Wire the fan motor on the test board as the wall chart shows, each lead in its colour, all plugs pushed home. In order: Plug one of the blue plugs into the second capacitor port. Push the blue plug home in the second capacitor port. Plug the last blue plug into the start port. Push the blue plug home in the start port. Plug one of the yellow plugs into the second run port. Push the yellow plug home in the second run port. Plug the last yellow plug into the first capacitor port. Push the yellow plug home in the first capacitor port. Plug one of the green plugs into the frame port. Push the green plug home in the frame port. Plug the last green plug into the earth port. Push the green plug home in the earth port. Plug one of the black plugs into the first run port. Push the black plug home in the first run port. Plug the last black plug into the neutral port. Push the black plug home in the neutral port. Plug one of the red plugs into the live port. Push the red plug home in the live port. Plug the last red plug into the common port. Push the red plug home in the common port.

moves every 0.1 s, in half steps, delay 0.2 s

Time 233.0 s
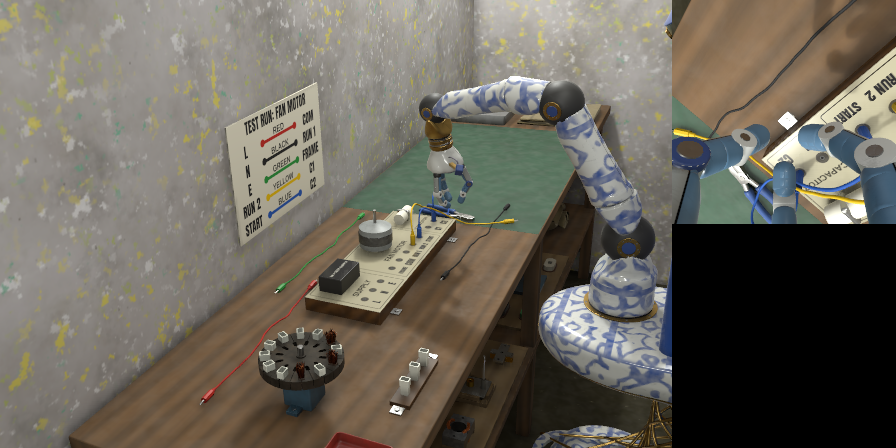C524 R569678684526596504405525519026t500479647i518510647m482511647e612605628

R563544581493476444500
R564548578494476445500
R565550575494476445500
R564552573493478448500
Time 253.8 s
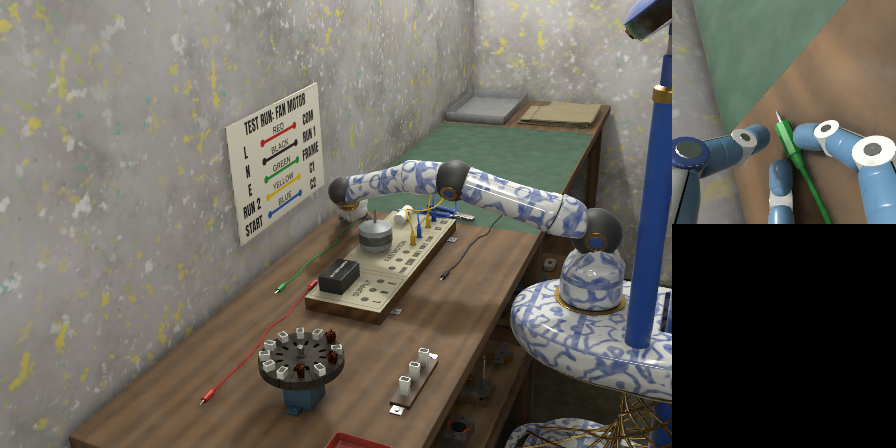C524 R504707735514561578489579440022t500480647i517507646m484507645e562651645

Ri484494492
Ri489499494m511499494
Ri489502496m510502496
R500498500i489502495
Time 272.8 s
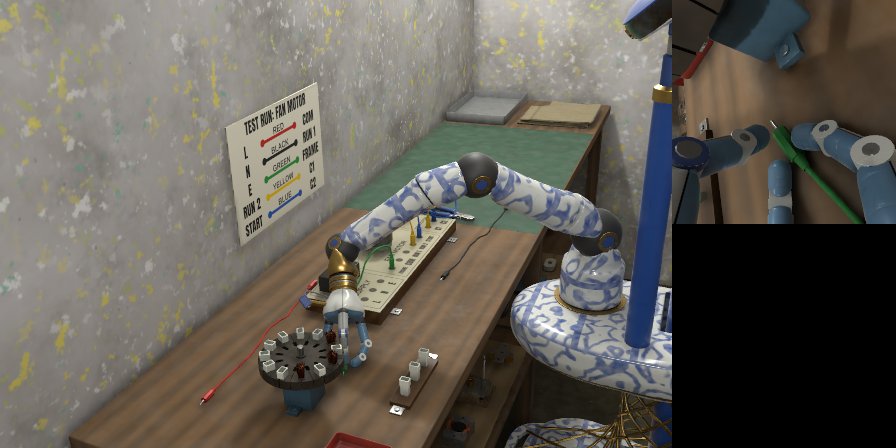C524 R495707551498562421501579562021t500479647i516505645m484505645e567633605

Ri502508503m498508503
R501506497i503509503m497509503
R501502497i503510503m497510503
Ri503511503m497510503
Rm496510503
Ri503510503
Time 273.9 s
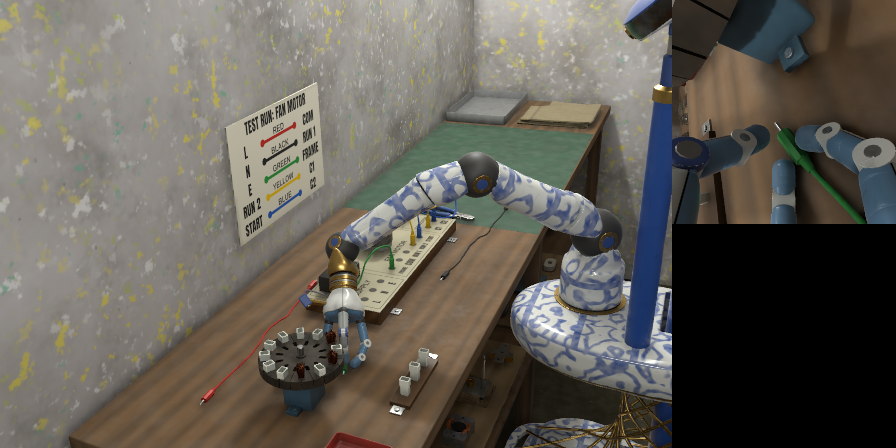C524 R495707550498562421501579562019t500480647i514507647m486507647e567633605

Rm510501496
Ri490501497
hold
hold
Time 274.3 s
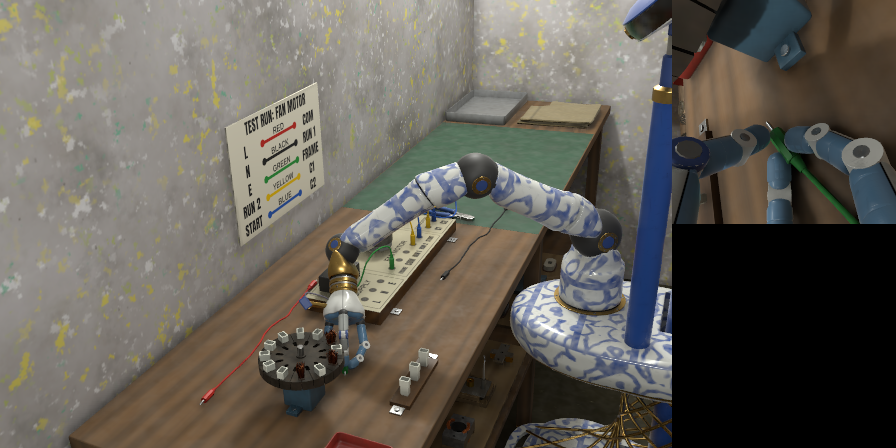C524 R495708550498562421501579562014t500480647i512503645m489503645e567633605

hold
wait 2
Ri488497496m511496495
Ri480493487m520493487
hold
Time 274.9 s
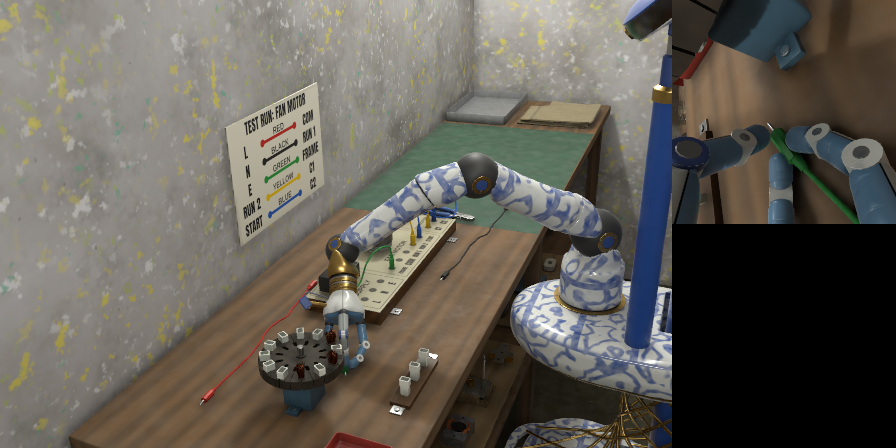C524 R495708550498562421501579562014t500480647i512503646m489503645e567633605

Ri481495488
Ri483499491m518498490
hold
hold
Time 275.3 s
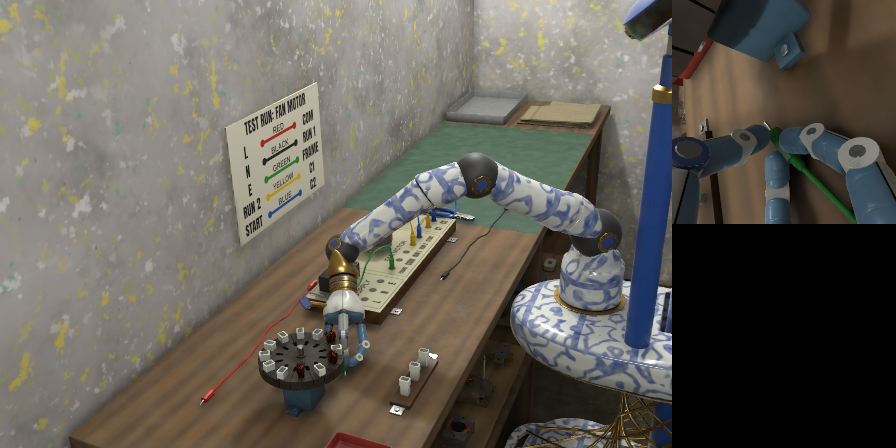C524 R495708550498562421501579562011t500480647i510499644m490499643e567633605

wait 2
Ri509505499m491505499
hold
Ri509505499m491505499
Ri510507501m489507501
Ri503506503m496506503
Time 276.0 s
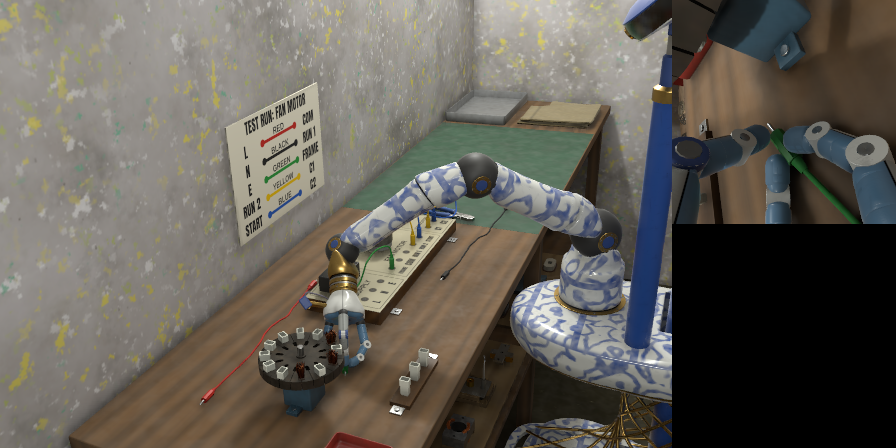C524 R495708550498562421501579562019t500480647i516503642m485503642e567633605

Ri499505504m500504504
Ri493505503m505504503
Ri491507503m509505503
Ri491510502m509508502
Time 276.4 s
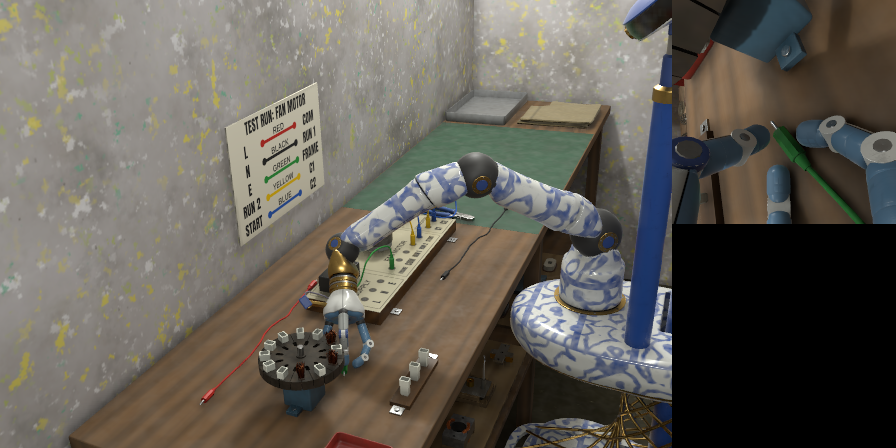C524 R495707550498562421501579562027t500479647i521507645m480507645e567633605

Ri494512502m506510502
Ri500513502m501511502
Ri505514501m496511501
R500506500i507508500m494507500
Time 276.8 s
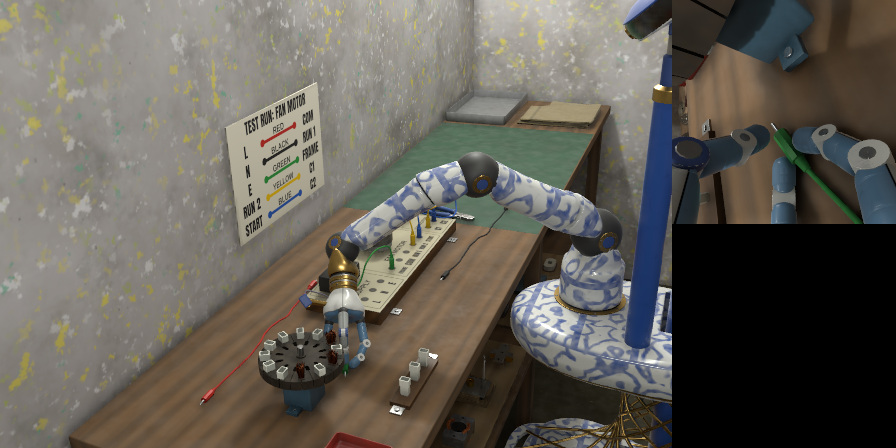C524 R495706550498561421501579561019t500479647i514509647m486509647e568632605

R499492503i501503500m498502500
R502474508t500499500i500499501m500499501
R508456530500502500500t500498500i499498501m501498501
R513450554t500499500i502498500m498499500
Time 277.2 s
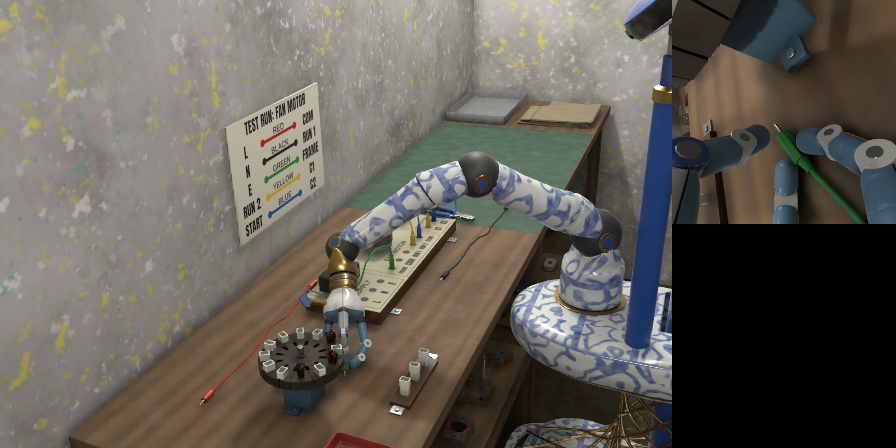C524 R495705551498562421501579562025t500480647i516513646m484512646e568631605

R513462560500502500500t500501500i502500500
R514482547
R509504523m499500500
R503516505
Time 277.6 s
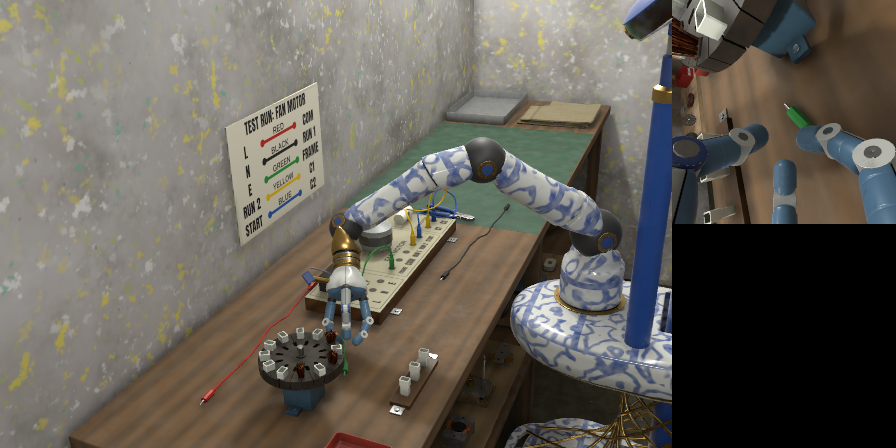C524 R497697561496562421502579562025t500479647i517510647m483510647e572624610

R501514497
hold
hold
hold
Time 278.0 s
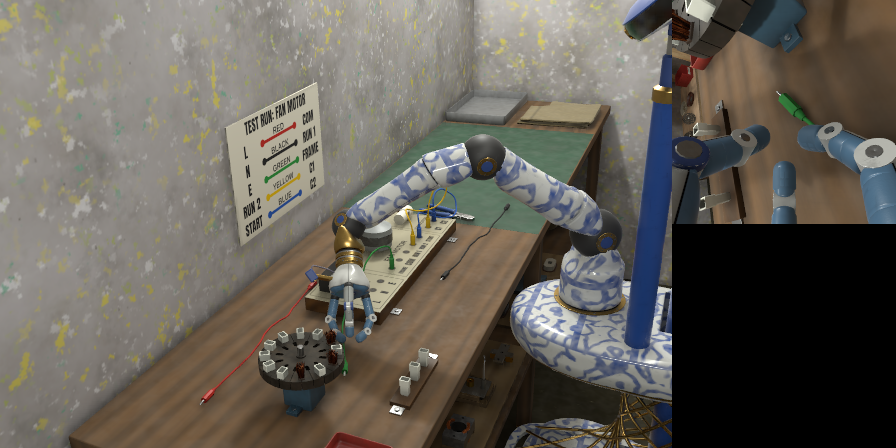C524 R498699562497562421502579562025t500480647i517510647m483510647e572625610

R494504492
R488510479
R484520463500498500500
R485528454
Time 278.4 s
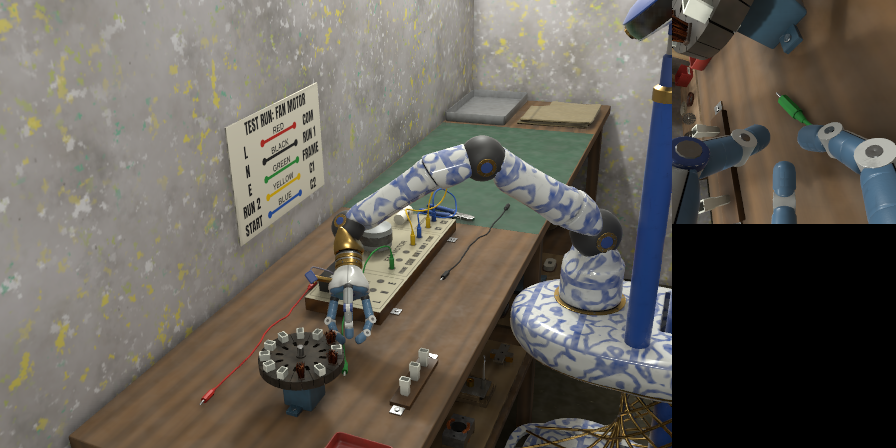C524 R497700560497562421502579562025t500480647i517510647m483510647e571626610

R489530459500498500500
R495526471
R500520482
R502516490
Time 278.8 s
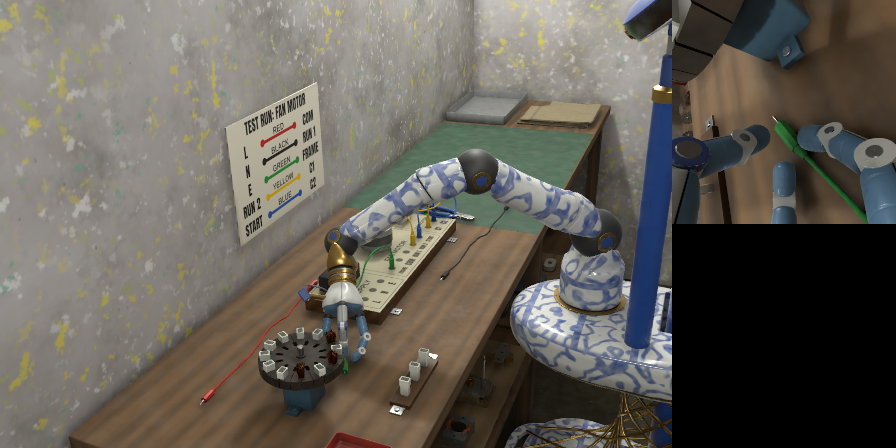C524 R494706552499562421502579562025t500480647i517510647m483510647e567632606

R504512494
Rm499503501
R501506497500500500500i501505502m498505502
Ri501506502
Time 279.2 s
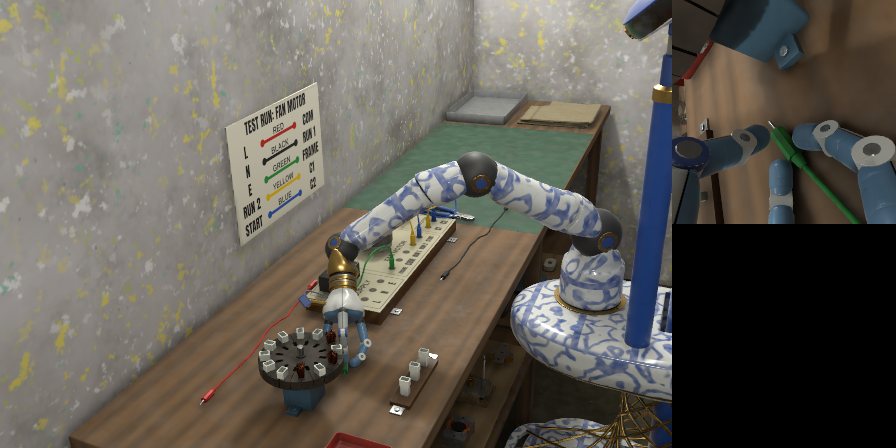C524 R495707551498562421501579562021t500480647i517506645m484507645e567633606

Ri489497500m511497500
Ri481493490m517493492
Ri482494490
Ri486499492m512498494
Ri488502494m512501495
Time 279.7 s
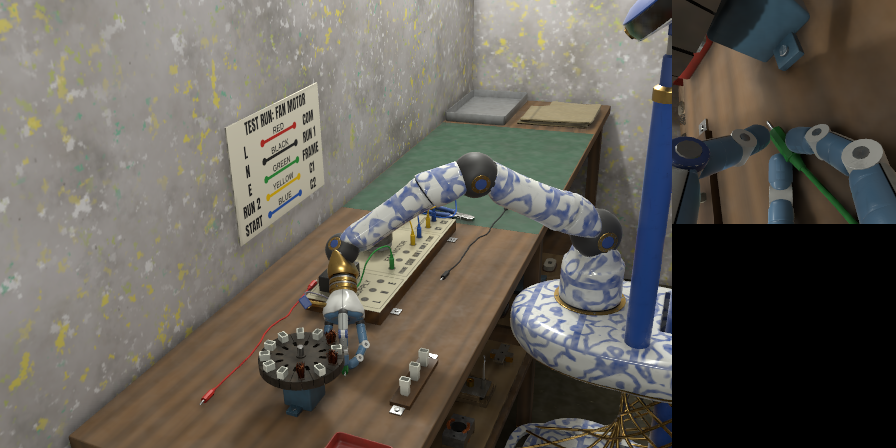C524 R495708550498562421501579562013t500480647i511502644m488502644e567633606

Ri488502495
R500500500i488500495
hold
hold
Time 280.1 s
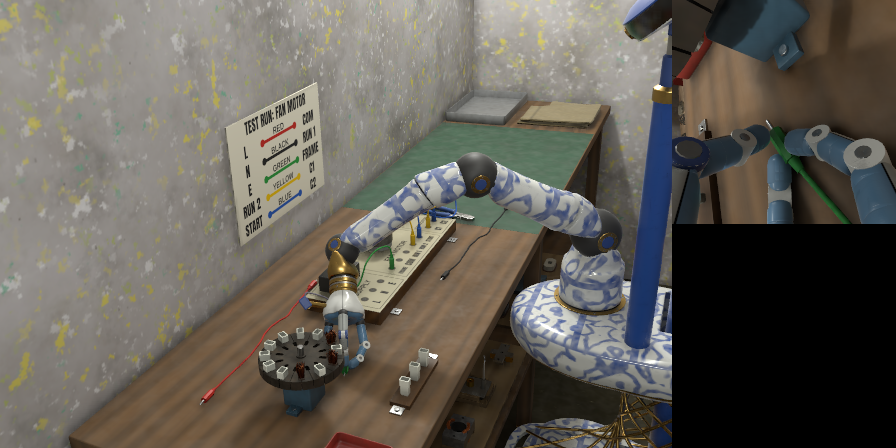C524 R495708550498562421501579562014t500480647i511503644m488503645e567633606

hold
Ri482494489m520494488
Ri481494489
hold
Ri482497490m519496489
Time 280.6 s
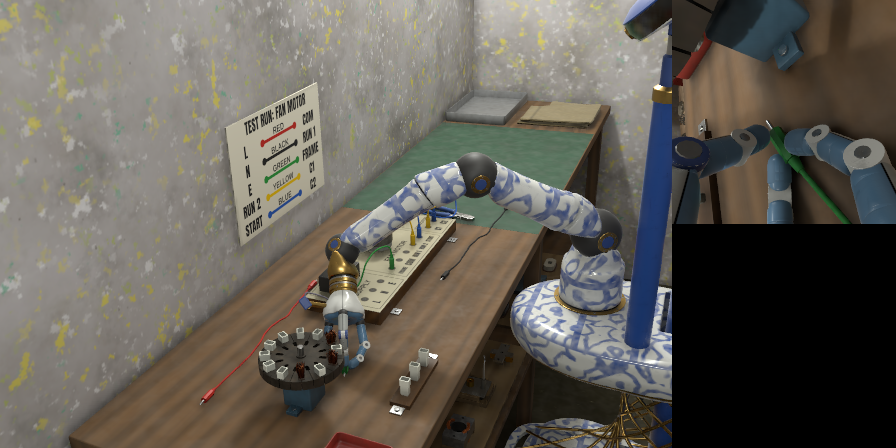C524 R495708551498562421501579562013t500480647i511502643m489502644e567633606

Rm519497489
hold
hold
hold
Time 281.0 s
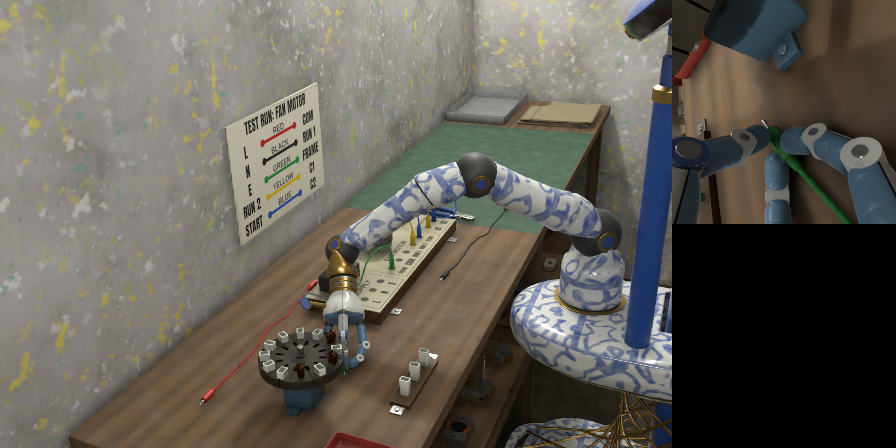C524 R495708551498562421501579562013t500480647i511500643m489500644e567633606

hold
R501478502504498503500
R501454502510494506500e517476485
R504430505522486514500
R508422512536478520500
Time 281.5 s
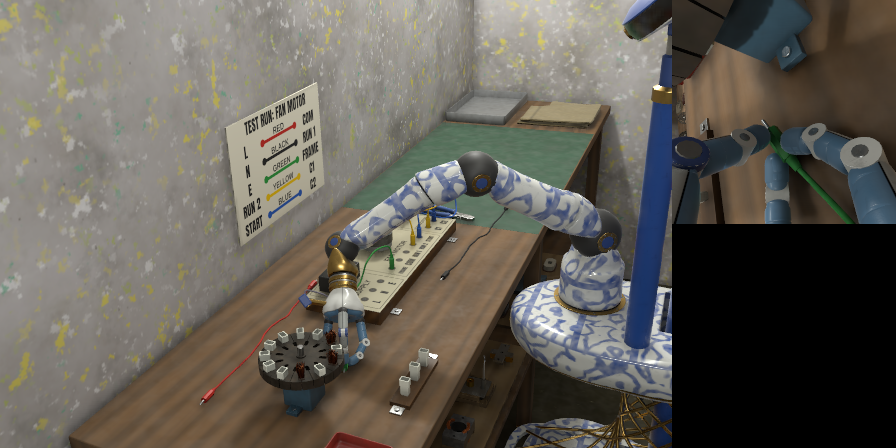C524 R495704551498564423499577564013t500480647i511500643m489500644e569630604

R515432531543474526500
R522450547545474525500
R528468562545474525500
R531482569545474525500
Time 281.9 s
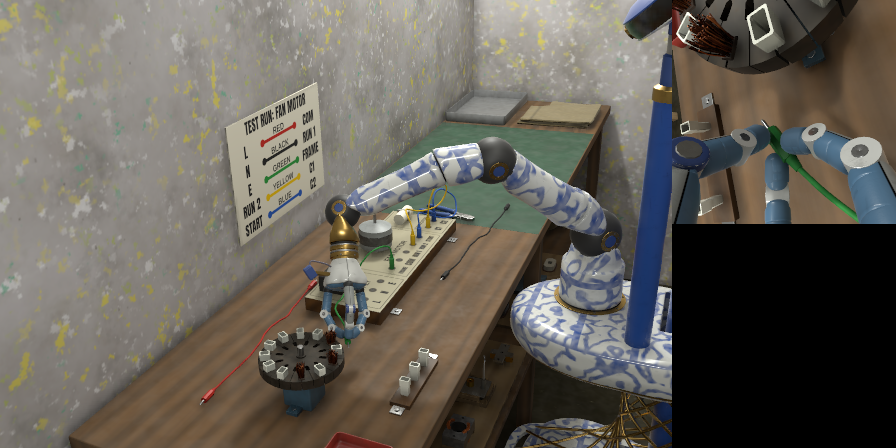C524 R498691557497582443475554580013t500480647i511500643m489500644e577621600

R534488570545472525500
R535488572545472525500
R535488572546474527500
R535488572548474526500
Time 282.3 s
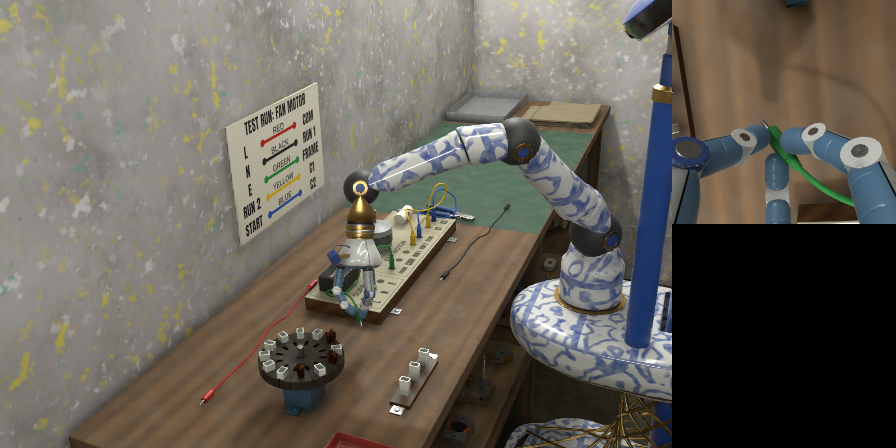C524 R504688573488595470452521585013t500480647i511500643m489500644e590611598

R536486569547474524500
R534486570547474524500
R535488574548474526500
R535488574548474526500
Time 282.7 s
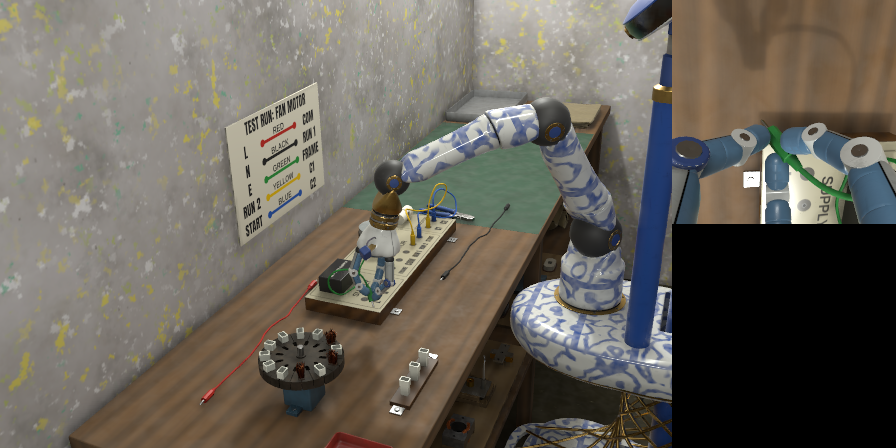C524 R511686588473596498437484576013t500480647i511500643m489500644e604602599

R534490575546474527500
R530494577546474527500
R526500581545474525500
R522508583542478522500
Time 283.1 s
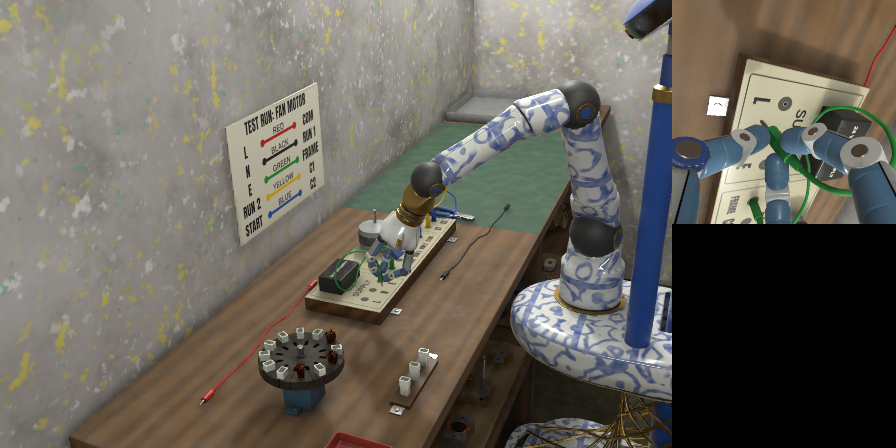C524 R518684605453586521431450552013t500480647i511500643m489500644e619596604

R510520573527486516500
R498528556512492507500
R491530537504498500500
R490524520
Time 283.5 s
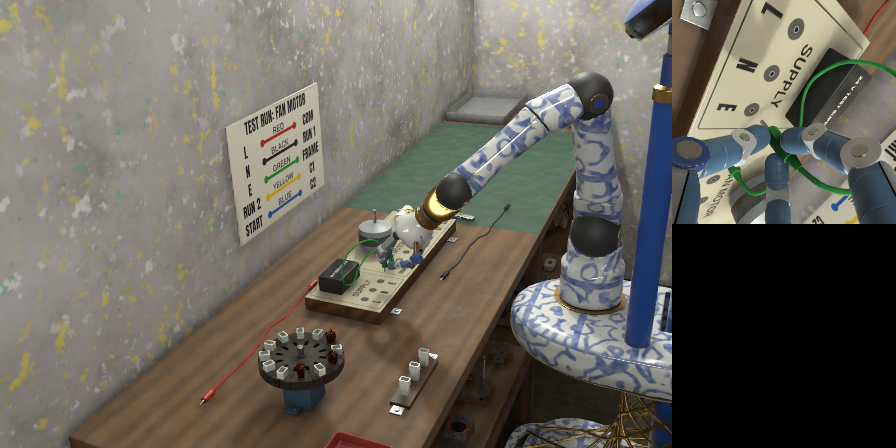C524 R520688620441575530433434532013t500480647i511500643m489500644e622594606

R493514508
hold
hold
hold
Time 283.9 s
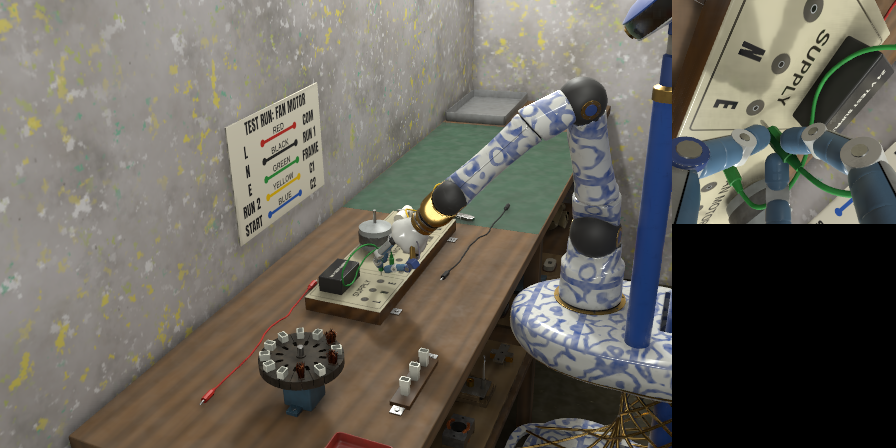C524 R518691623441575531432434532013t500480647i511500643m489500644e619596603

R501504497501500502500
R502508495500500504500
R502510495501500506500
R500512496501500506500e500510467
R499510498e497510470
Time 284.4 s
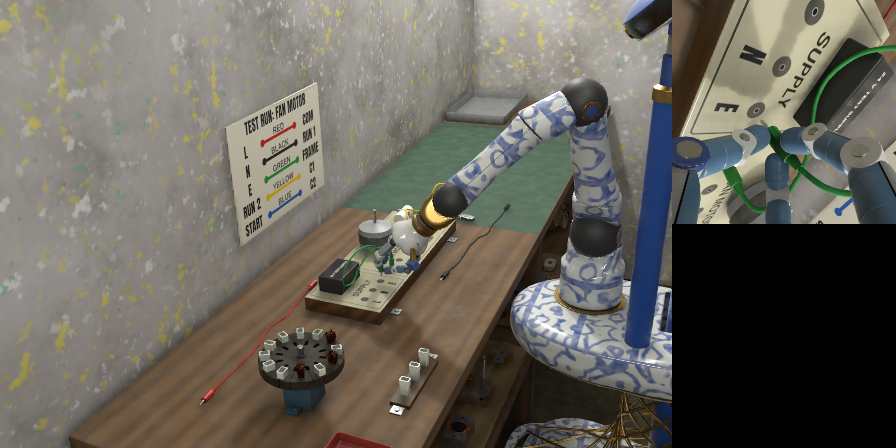C524 R518692622440574531434433532013t500480647i511500643m489500644e619596601

R499508503
R497508508
R496508506
R497506504
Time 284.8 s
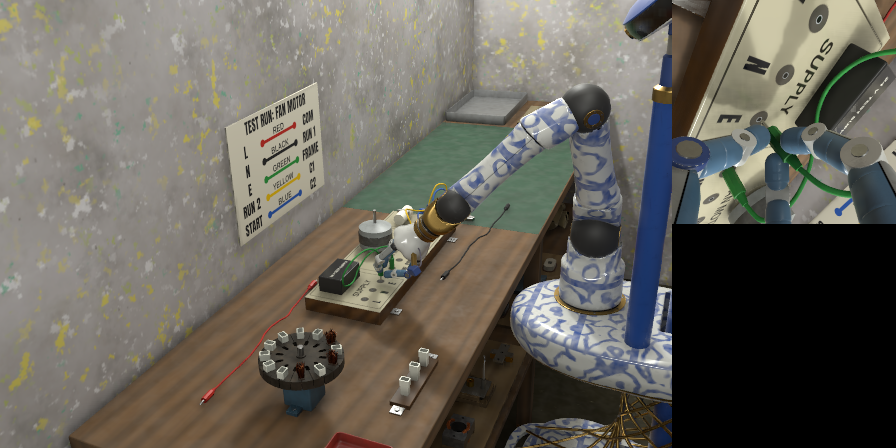C524 R518694622439573531435431532013t500480647i511500643m489500644e618598596

R500506500
R501506497
R501506497
R502506499
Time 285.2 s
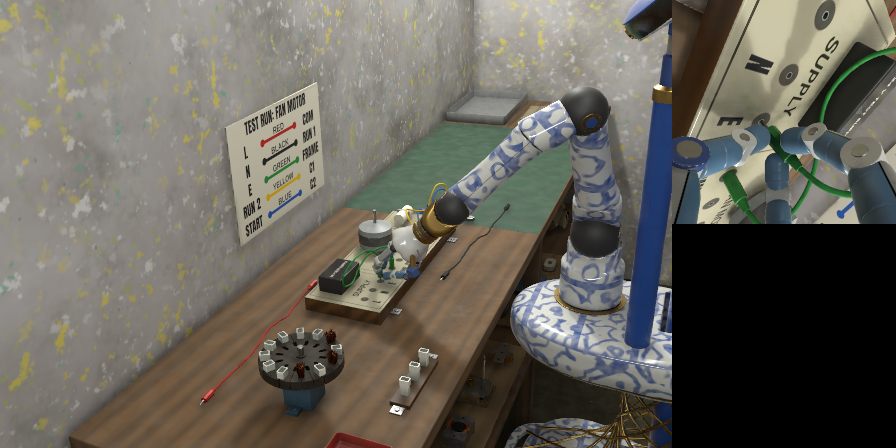C524 R518696622439572531435431532012t500480647i511500643m489500644e617598594

hold
hold
R498502501
R498504501
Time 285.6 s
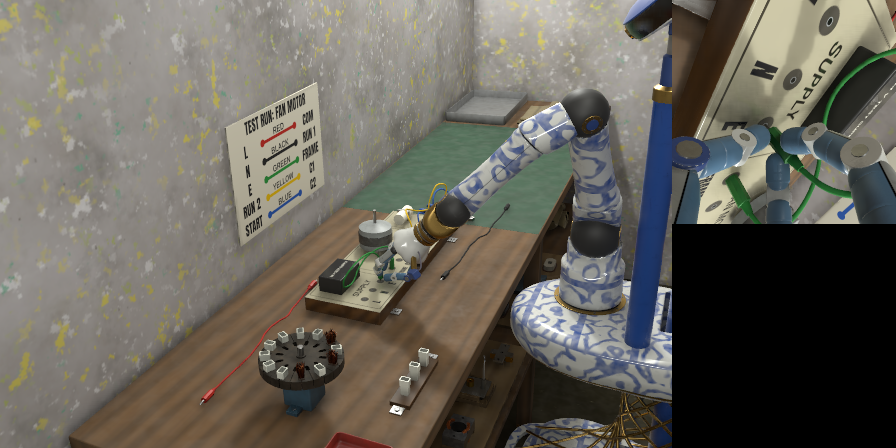C524 R518696622439572531435431532012t500480647i511500643m489501644e617599593

R498508501
R499512503
R499512503
R501514502
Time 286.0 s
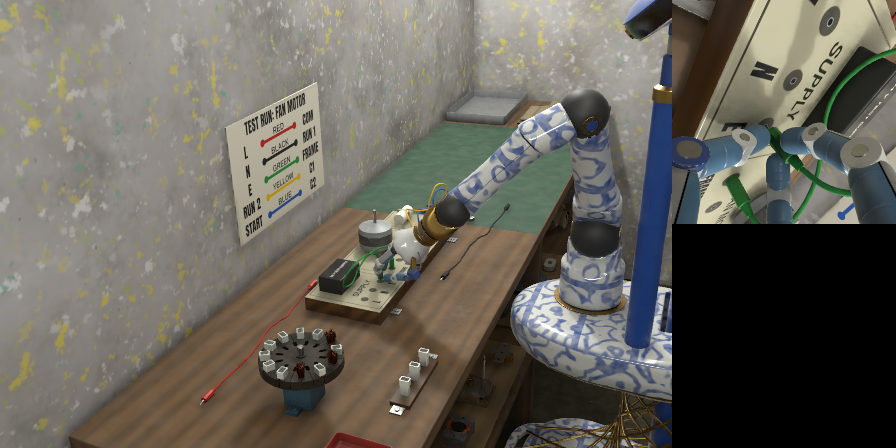C524 R518697622439572531435431532012t500480647i511500643m489501644e617599592

hold
hold
hold
hold
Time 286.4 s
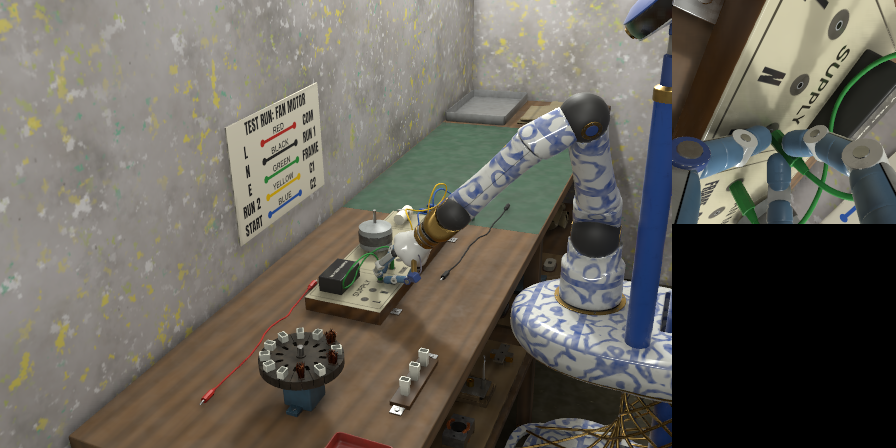C524 R518698622438572531435431532011t500481646i510502643m490502643e616600590

R499508503497500493500i491498496m509498496
R499502503494500487500t500499500i499500500m501500500
R499500503491500482500i501500500m499500500
R499500503489500477500t500497500i501501500m499501500
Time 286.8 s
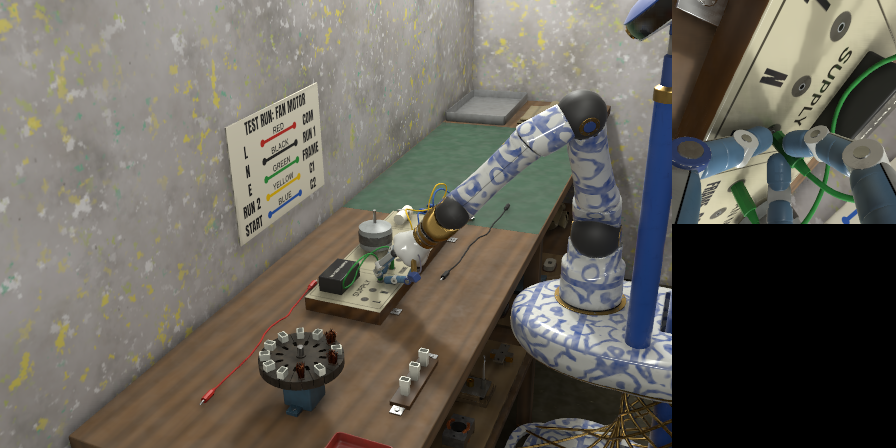C524 R518698622441575530433434533011t500481646i510502643m489501643e615598597

R499500503486502471500t500497500i502502500m498502500
R499500503482500467500t500495501i502502500m498502500
R496498502479500466500t500493501i507507502m493506502
R495496503479500466500t500493501i509509503m493507502
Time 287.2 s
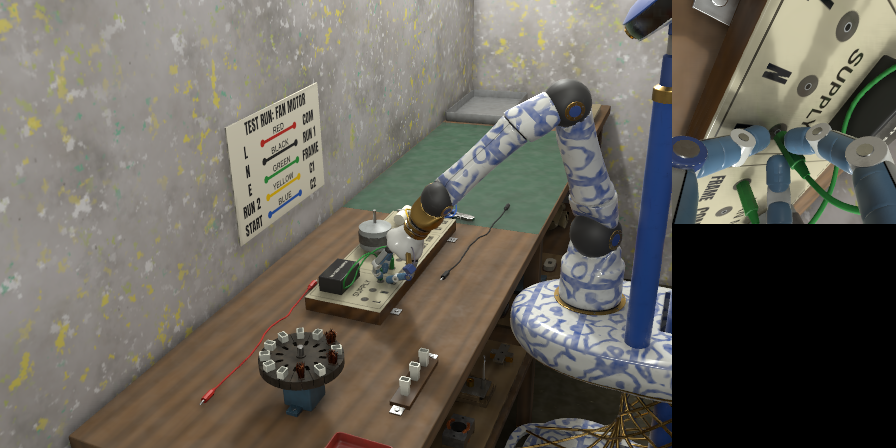C524 R518698622456587524422450538016t500479646i513503643m487503643e611597608

R494492501482500467500t500493501i510511503m494507502
R492490502483500468500t500499500i504505502m496505502
R495492503485500474500t500503500
R496496502490500483500
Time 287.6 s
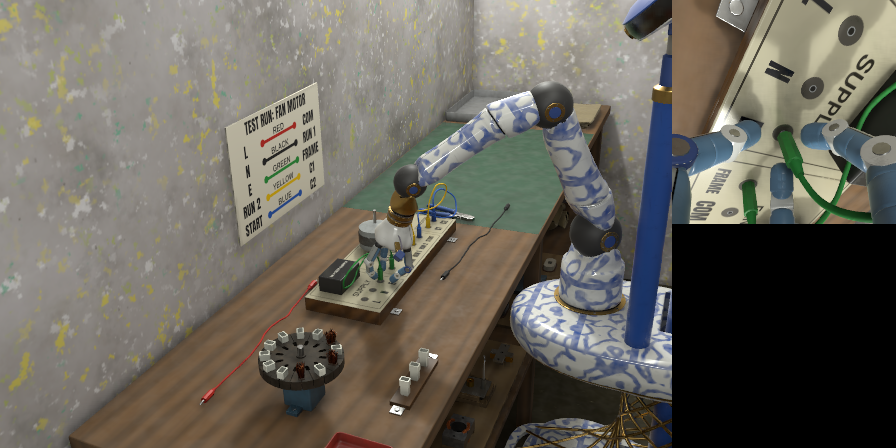C524 R518696623478597512414475543035t500472647i522513646m480510646e603600612

R498498501494500492500i499499500m499501500
R500498500
hold
hold
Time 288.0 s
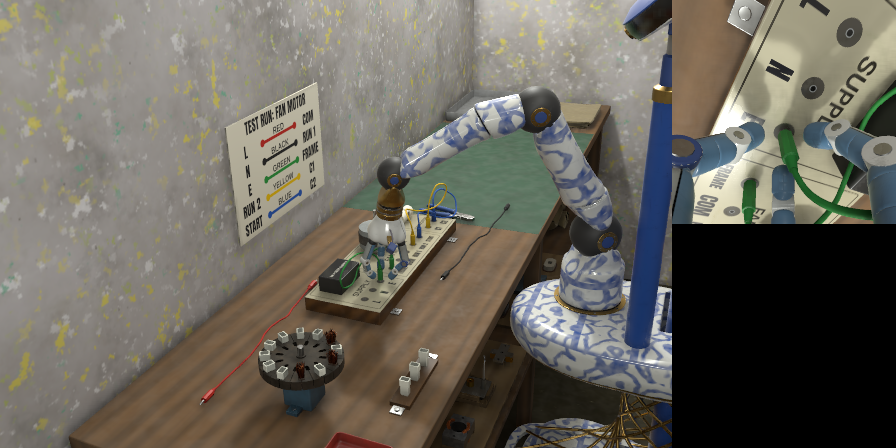C524 R517696623485599507412484544033t500475647i521512646m479512646e599602614

hold
R501500502497500493500t500503500i498499500m502499500
R501500502495500489500t500508500i493496500m507497500
R498500501496500491500t500512500i490494500m510495500
Rt500506500i495497500m506497500
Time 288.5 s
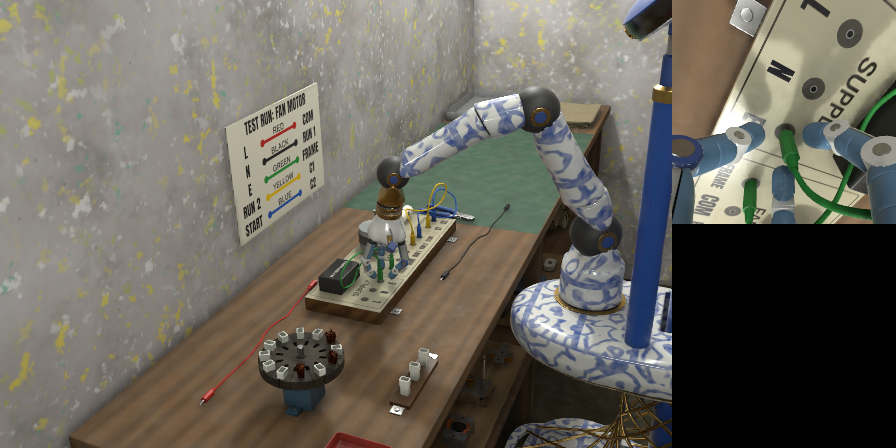C524 R518695623489599506411487544031t500477647i520512646m479511646e598602614

Rt500509496i489493494m512493494
Rt500520489i475486483m525486483
Rt500529481i465480469m534480470
Rt500526481i464480466m535481467
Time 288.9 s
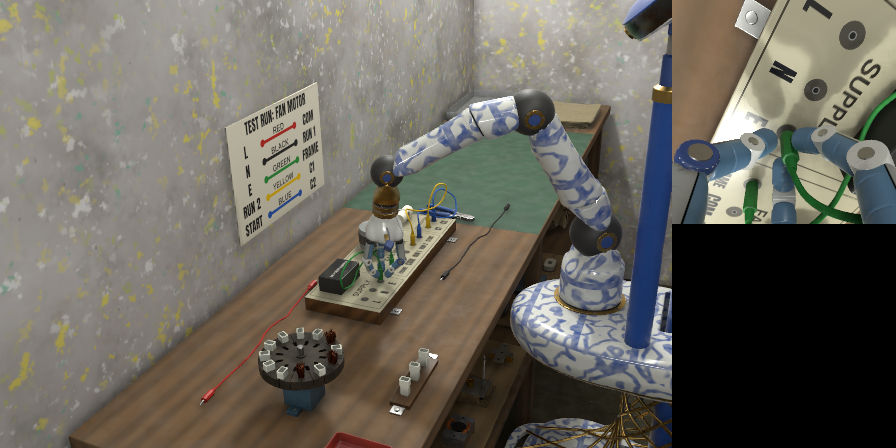C524 R517696623491600505411490544009t500489644i512506645m489506645e597603614

R501500502
R500504500i464481467m534482468
R499510503t500518487i469485473m531488474
R497516504m530489474
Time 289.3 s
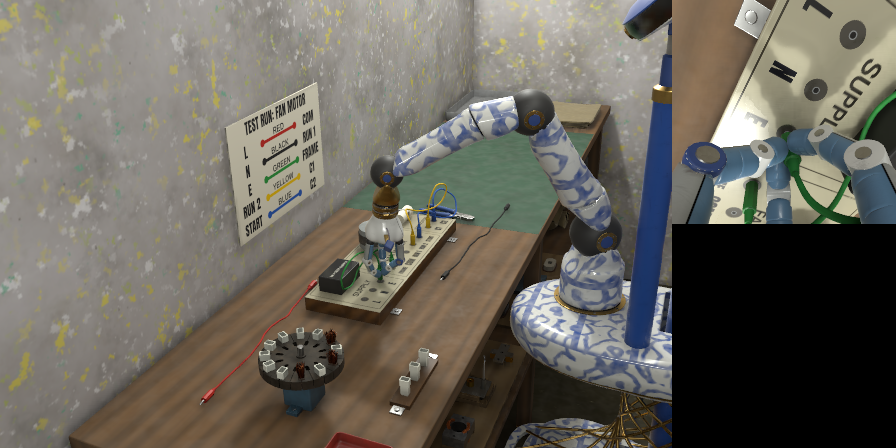C524 R518696622491600504411490544000t500498640i508501642m492498642e597603614

R497518504t500487507i503505504m498508505
R498518505t500496503i494500498m507503499
R500514504t500508495i480492486m521495487
R499510503t500497502i495502499m505504499
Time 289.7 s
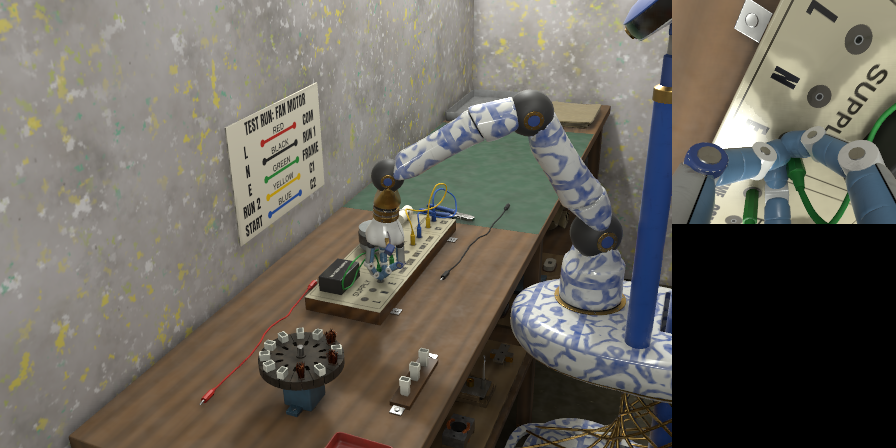C524 R518698622491600505411490544002t500494642i510501645m489499644e596604614

Rt500505497i485496492m516497492
Rt500513492i476491483m525492483
Ri475491483
Rt500512493i477492485m523493485
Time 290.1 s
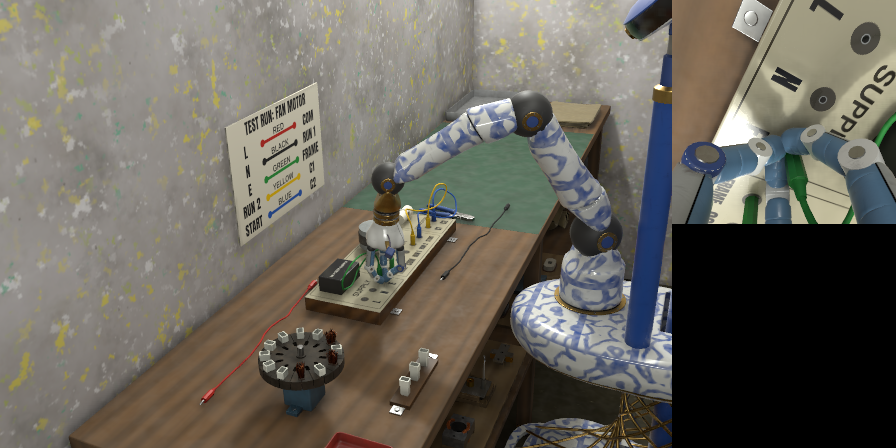C524 R518700623491600505411490544000t500494642i509500644m491499644e595604614

Rt500511494i479492486m521492486
Rt500505497i486496491m514496491
R499500503t500493502i500504499m500504499
R499498503t500485504i510509503m490509503
R499496503501500502500t500485504i510510503m490510503
R501488502503500505500i510510503m491509503
R504486498504500509500t500493502i505507501m496506501
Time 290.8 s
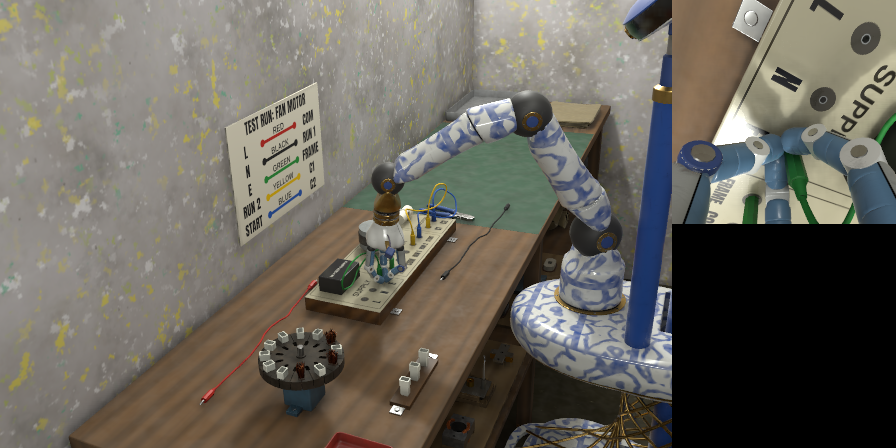C524 R518699623491599505411490544013t500486645i514503645m486504645e596603614

R502488499i501503500m499504500
Rt500499500i499501500m500503500
Rt500501500
Ri499499500
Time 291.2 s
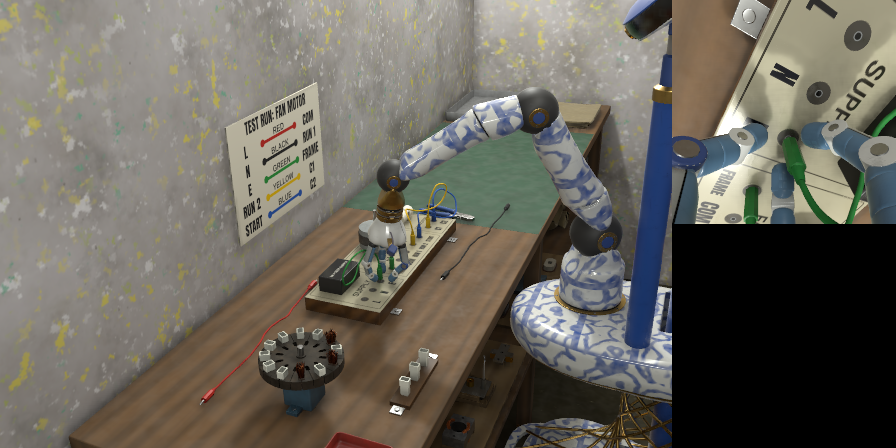C524 R518697623487599507412485544030t500477647i520512647m481511646e599602614

R500498500t500504500i498499500m502499500
R497492499498500496500t500506500i493496500m507495500
R497486499496500491500t500506500i491495500m509494500
Rt500506500i496497500m504497500
Rt500506500i496497500m504497500
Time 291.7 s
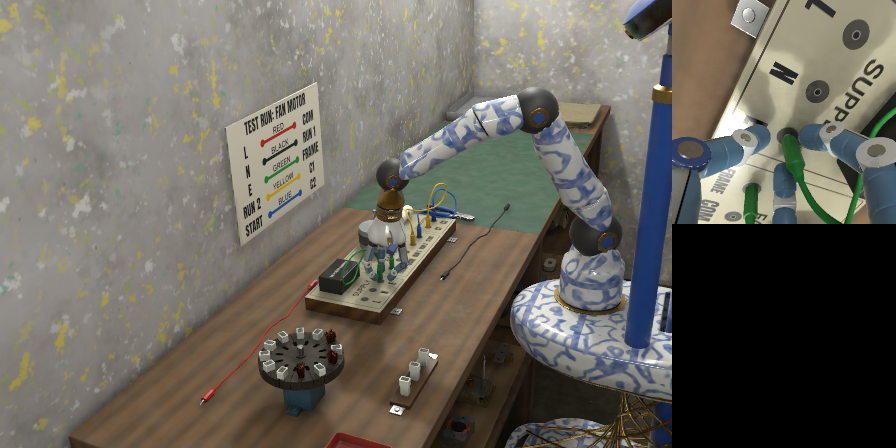C524 R518696623488599506411487544021t500482647i516509647m484509647e598602614

Rt500509496i489494494m511494494
Rt500517491i478488486m522488486
Rt500499501i497500500m502500500
Rt500497502i498501500m502501500
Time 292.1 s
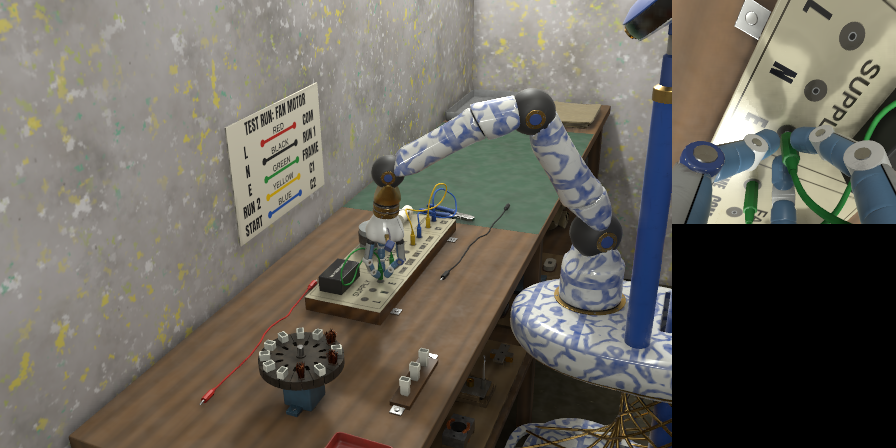C524 R518696623491599505411489544008t500491645i512505646m488505646e597603614

R500500500t500502499i491497496m508497496
R500506500t500510495i484493491m515493491
R500512500t500498501i497501500m502500500
R501518502
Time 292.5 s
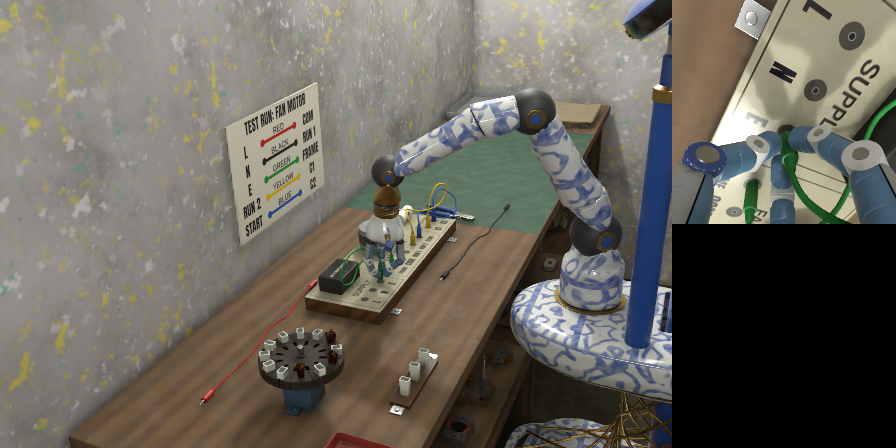C524 R517696623490599505411489544007t500491645i512505647m488505646e597603614

R501522502499500498500t500495502i497502500m502502500
R500518500t500498501i496501499m504501500
R500514500i495500498m504501499
R500512500m505501499
